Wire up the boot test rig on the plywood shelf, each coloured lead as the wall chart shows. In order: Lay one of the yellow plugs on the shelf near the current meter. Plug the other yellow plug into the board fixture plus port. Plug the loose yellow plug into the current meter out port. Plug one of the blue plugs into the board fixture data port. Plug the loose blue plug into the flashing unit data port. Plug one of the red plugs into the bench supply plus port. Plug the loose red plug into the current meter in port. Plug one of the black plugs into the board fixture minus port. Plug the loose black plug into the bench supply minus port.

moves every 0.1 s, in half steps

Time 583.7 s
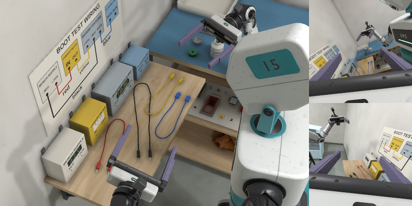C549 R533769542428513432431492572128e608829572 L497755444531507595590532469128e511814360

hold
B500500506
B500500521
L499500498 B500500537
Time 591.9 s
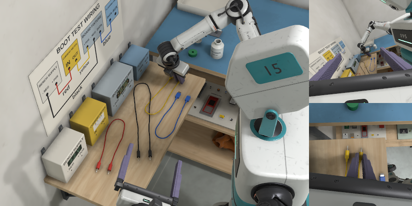C549 R526854594523592531580500440012e576757586 L499755431517507598593532481128e525814349

hold
hold
hold
R500488500500498500500
R498474499500492500500
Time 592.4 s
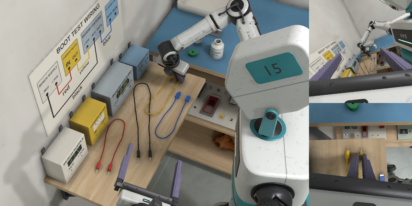C549 R526853594522592532581501442011e576757587 L499755431517507598593532481128e525814349

R496458493500484500500
R490450482499476498500
R482458461501470498500e501486496
R475474443502466499500e482478489
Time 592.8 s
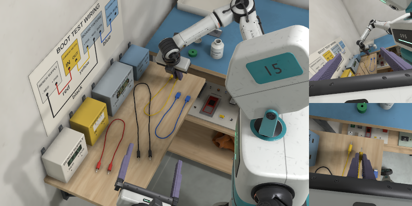C549 R523844588516592536591500458011e579755586 L499755431517507598593532481128e525814349

R470486436500464500500e475474487
R468486434498464501500e472474483
R470488434498464499500e470476482
R469488432498462499500e469476480
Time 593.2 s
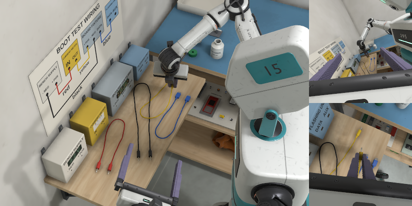C549 R516841574506592539599500485011e572749582 L499755431517507598593532481128e525814349

R465488433498462501500e467476479
R462490436498464501500e464478477
R456492438500464500500e459482475
R453496439500462500500e461484474
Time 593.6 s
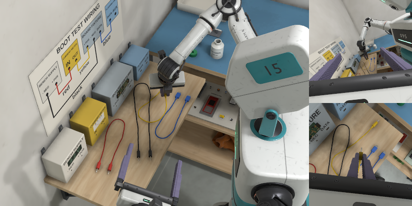C549 R507839559495592539599499513011e564744577 L499755431517507598593532481128e525814349

R449498440498462501500
R446498443498464501500
R442500444498464501500
R438502445498462501500
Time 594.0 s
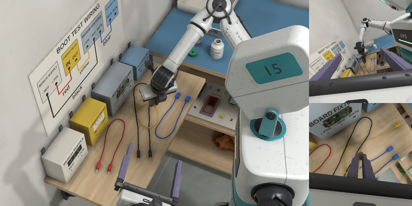C549 R495838547485592536592499540011e554741570 L499755431517507598593532481128e525814349

R435504449499462502500
R431506450499462502500
R427506451500464500500
R425508451500464500500
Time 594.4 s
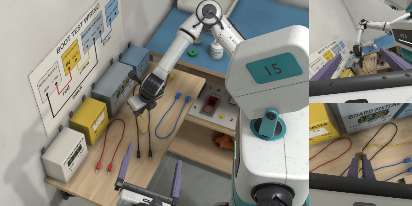C549 R480840536476592530577499564011e545741562 L499755431517507598593532481128e525814349

R425508451499462502500e463526482
R427508453499462502500e468546497
R436512461499466502500e471552502
R445514468501468502500e476552505
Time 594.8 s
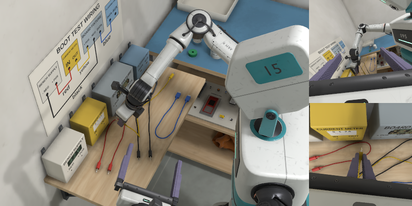C549 R465842526469592523557499582011e537750559 L499755431517507598593532481128e525814349

R461518482501472502500
R476522497498478501500
R487516504498486501500
R493508504e502498501
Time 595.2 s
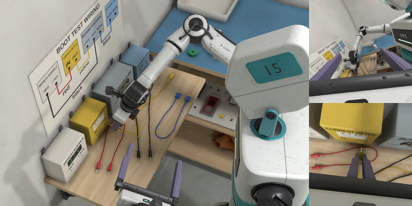C549 R460846526466592518545500589011e535755560 L499755431517507598593532481128e525814349

hold
hold
R502502499500500500500
R500502500
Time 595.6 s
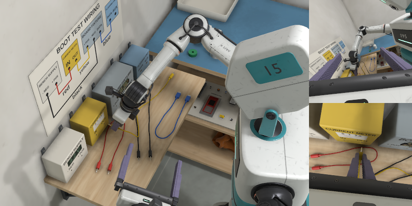C549 R460846525465592517545500589011e535755560 L499755431517507598593532481128e525814349

hold
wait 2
R499502502
R497504503501498502500
R495504504
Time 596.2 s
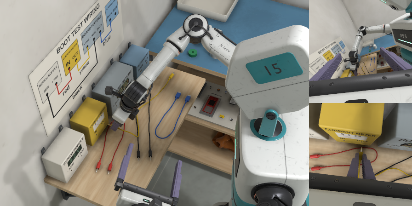C549 R460846526465592517545500589011e535755560 L499755431517507598593532481128e525814349

R497502503498498501500
hold
hold
R507500496
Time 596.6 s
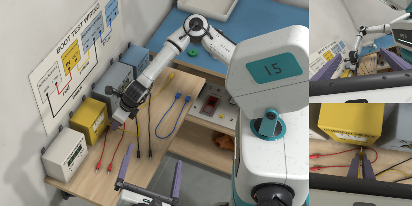C549 R459847526465592516544501590011e535755561 L499755431517507598593532481128e525814349

R514500492
R520500490499500498500
R524500489
R526500488499500498500
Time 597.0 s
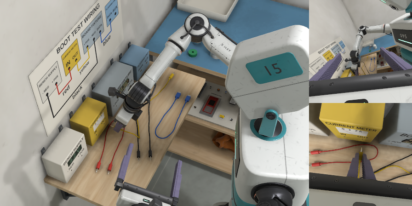C549 R463847524465592516544501590011e536754561 L499755431517507598593532481128e525814349

R526500488499500496500
R522500491
R519502492
R511502495
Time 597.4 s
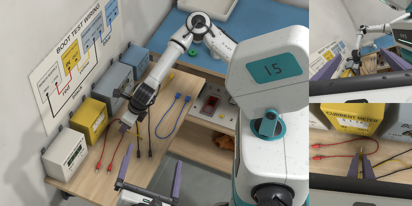C549 R468847522467593516544501590011e537753562 L499755431517507598593532481128e525814349

hold
hold
hold
R498500501
R494502500
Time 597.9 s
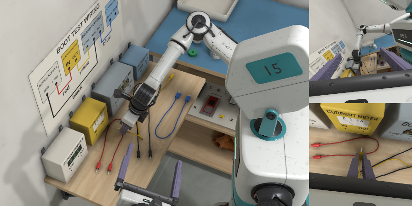C549 R468847522467593516544500590011e537753562 L499755431517507598593532481128e525814349

R490502501502500501500
R488500503
R489500505
R491500505
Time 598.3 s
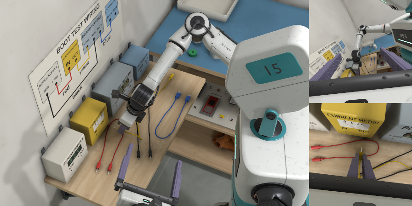C549 R466847522466593517544500590011e536753561 L499755431517507598593532481128e525814349

R491500505
R488500503
R488500503
R489500505
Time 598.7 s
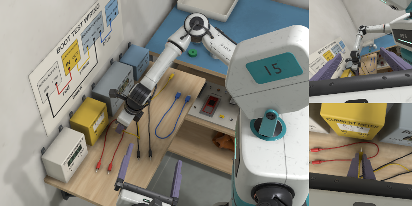C549 R464847523466593517544500590011e535754560 L499755431517507598593532481128e525814349

R491500505
R491500505
R489498505
R489498505
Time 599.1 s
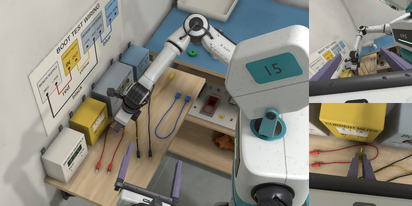C549 R461847525466593517544500590011e535754560 L499755431517507598593532481128e525814349

R491500505
R493500506
R493500506498500501500
hold
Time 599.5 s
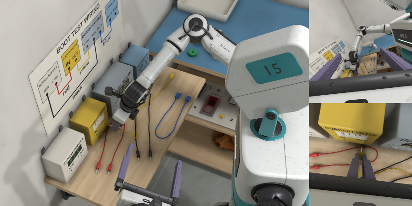C549 R460847526466593516544500590011e535754560 L499755431517507598593532481128e525814349

hold
hold
R509500495
R516498491
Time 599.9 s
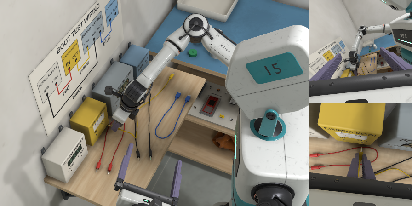C549 R460847525466593516543501590011e535754560 L499755431517507598593532481128e525814349

R513496494
R506496498
R500496500
hold
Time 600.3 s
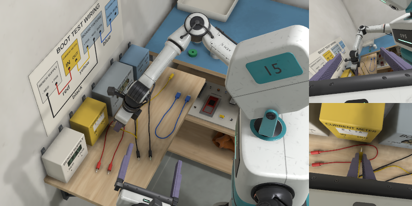C549 R462846525466593516544501590011e536753560 L499755431517507598593532481128e525814349

hold
hold
R498502501
R492502502
R490502503502498499500
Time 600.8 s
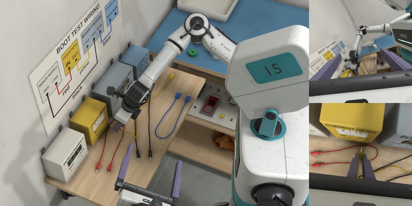C549 R461846525466593516544501590011e535754560 L499755431517507598593532481128e525814349

R490500503
R491500505501500502500
R492500507
R492500507
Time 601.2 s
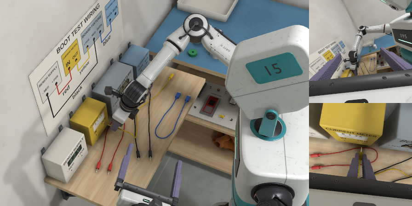C549 R459846526465592516543500590011e535754560 L499755431517507598593532481128e525814349

hold
hold
hold
R510500497
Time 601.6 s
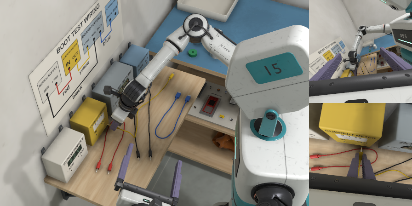C549 R459846526465592516543500590011e535754560 L499755431517507598593532481128e525814349

R517500493
R513504494
R504508499
R500508500
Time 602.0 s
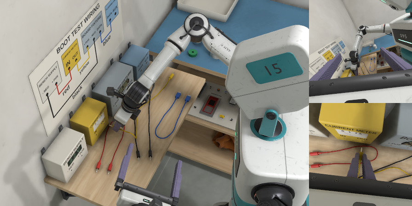C549 R461847525465592516543500590011e535754560 L499755431517507598593532481128e525814349

hold
hold
hold
R498500501
R494500502
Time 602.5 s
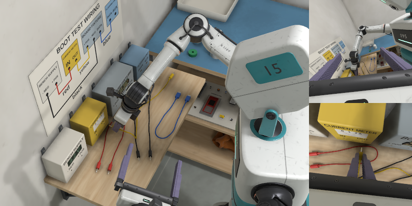C549 R461848526465592516543500590011e535754560 L499755431517507598593532481128e525814349

R494500502498500499500
R496500501
R498500501500500500500
R500500500
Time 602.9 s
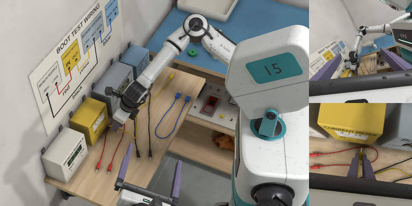C549 R460848526466593516543501590011e535754560 L499755431517507598593532481128e525814349

hold
hold
R502500499
R509500495
R517498493
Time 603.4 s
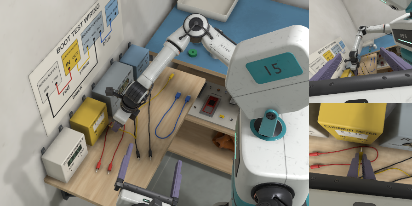C549 R461848525466593516543500590011e535754560 L499755431517507598593532481128e525814349

R513492494
R503486497
R500490500
R500496500
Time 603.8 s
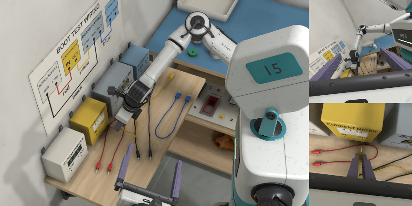C549 R462846525466593516543500590011e536752560 L499755431517507598593532481128e525814349

hold
hold
R496500501
R492502500e496510499
R490502501500502500500e493512498
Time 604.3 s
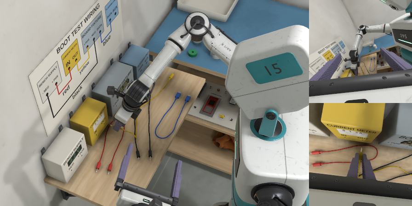C549 R462846525466593516543500590011e536753560 L499755431517507598593532481128e525814349

R491500505e496508499
R491498505
R491500505
R491500505
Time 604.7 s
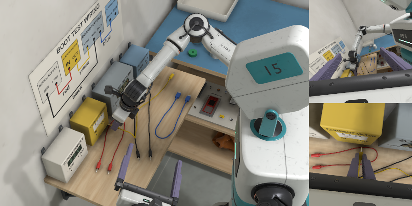C549 R459846526466593516544500590011e535754560 L499755431517507598593532481128e525814349

R492500507
hold
R497500503
hold
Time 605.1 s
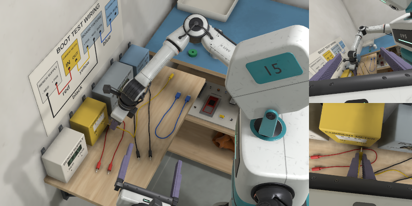C549 R458846527466593516544500590011e535755560 L499755431517507598593532481128e525814349

hold
hold
R511500495
R518502490
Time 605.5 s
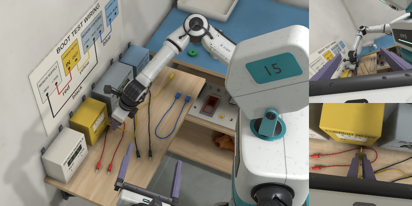C549 R460846526466593516544500590011e535754560 L499755431517507598593532481128e525814349

R513510494
R504518499
R500514500
hold
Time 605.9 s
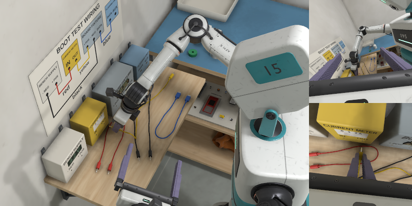C549 R461848525466593516544500590011e535755560 L499755431517507598593532481128e525814349

R500500500
hold
hold
R499500502500498500500
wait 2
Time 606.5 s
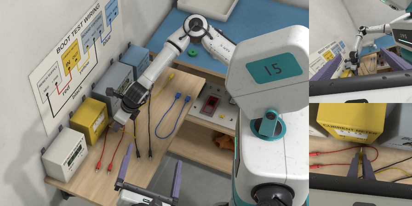C549 R460848526466593516543500590011e535755560 L499755431517507598593532481128e525814349

hold
R507498496
R517494493
R522492491
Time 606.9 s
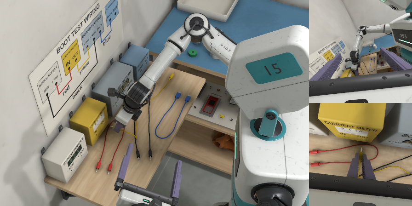C549 R463847525466593516543500590011e535754561 L499755431517507598593532481128e525814349

R520494490
R512498492
hold
hold
R500500500
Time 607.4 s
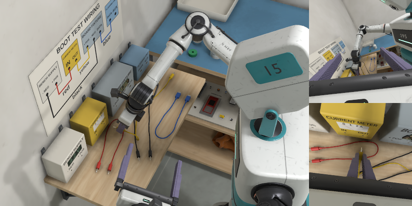C549 R465847523466593516543500590011e536753561 L499755431517507598593532481128e525814349

hold
R508502498
R515506494
R524510489
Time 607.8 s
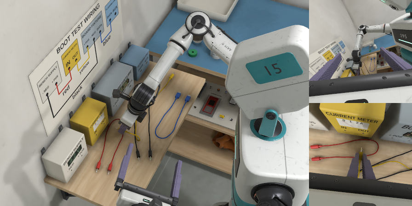C549 R467848522466593516543500590011e537753561 L499755431517507598593532481128e525814349

R531514485
R529518485
R520520490
R511520495
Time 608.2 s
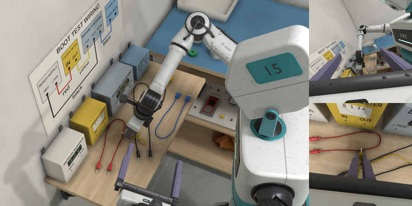C549 R472852520466593516543500590011e536753561 L499755431517507598593532481128e525814349

R506518498500500500518
hold
hold
hold
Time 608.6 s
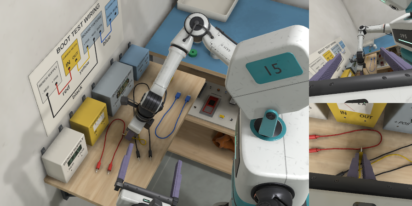C549 R473853520466593516543500590021e536754561 L499755431517507598593532481128e525814349

hold
hold
hold
R500492500
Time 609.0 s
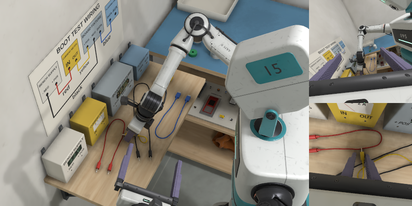C549 R473853520466593516543500590029e536754561 L499755431517507598593532481128e525814349

R500484500
R507470496
R515460494
R522456489501500502500e516480506
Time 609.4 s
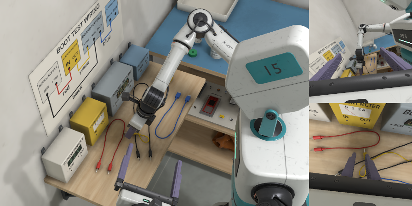C549 R475846519465592516543501590029e538750561 L499755431517507598593532481128e525814349

R528462488502502501500e514482504
R524472489
R514482492
hold
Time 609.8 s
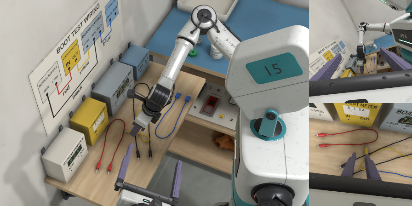C549 R479841516465592517544500590029e540747562 L499755431517507598593532481128e525814349

hold
R500500500
hold
R499500502
R494502508500496500500
R486506517500492500500
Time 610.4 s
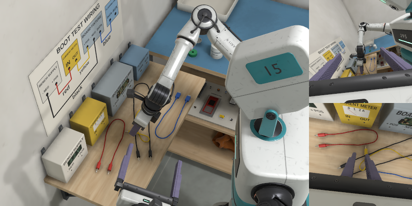C549 R478841518465592516542500591029e541747562 L499755431517507598593532481128e525814349

R476512530500486500500
R466516541498480501500
R472528538498482501500
R481542527500486500500
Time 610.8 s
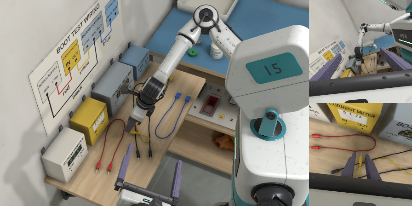C549 R473846525463592511530501595029e543751567 L499755431517507598593532481128e525814349

R489546512
R499542502
R512526497
R521512494
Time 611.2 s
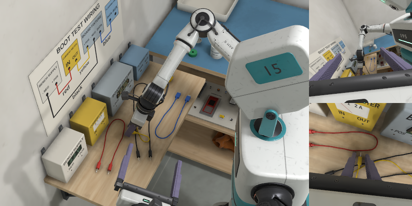C549 R473853526463592511528500596029e542755567 L499755431517507598593532481128e525814349

R521504494
R517500495e507504508
R512500497
hold
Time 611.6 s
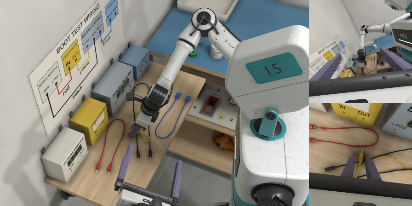C549 R476854525463592511528500596029e543755569 L499755431517507598593532481128e525814349

hold
R500500500500500500471
hold
hold
